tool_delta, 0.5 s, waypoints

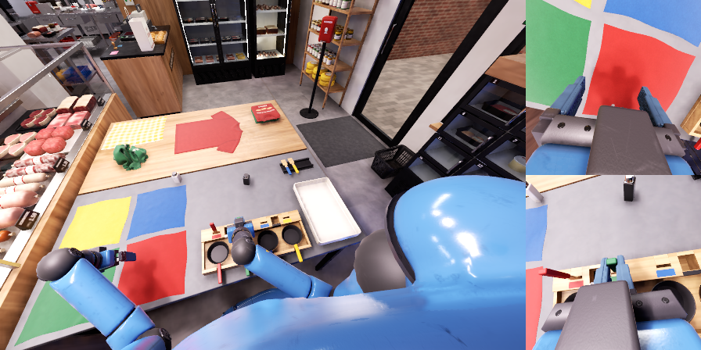R -100 694 326, -19 65 74, 97 1 24, 15. L -536 702 166, -10 97 24, 93 0 37, 94. Base. Camera 820, 0 77 64, 100 0 0

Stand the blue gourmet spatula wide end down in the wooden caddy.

R500500500500500500520 L500500500 B500500500
